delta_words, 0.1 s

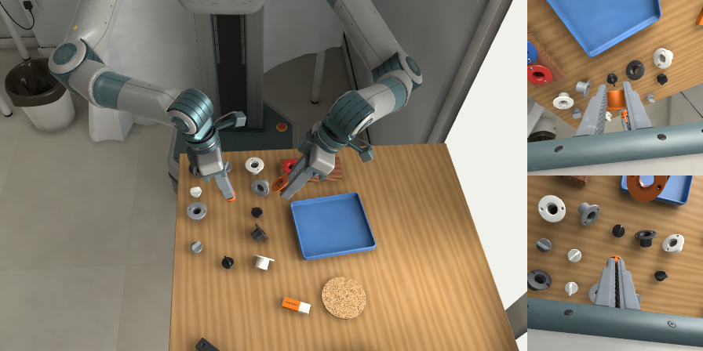R -78 959 640, 23 97 -8, 19 -12 -97, 3. L 63 945 641, -46 88 -10, -12 -18 -98, 27. Camera 1066, 1 81 58, 100 -1 0

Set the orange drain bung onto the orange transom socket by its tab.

R right 8 up 20 away 3 tipnear 9 ccw 27 tipright 3 close 3 L close 27
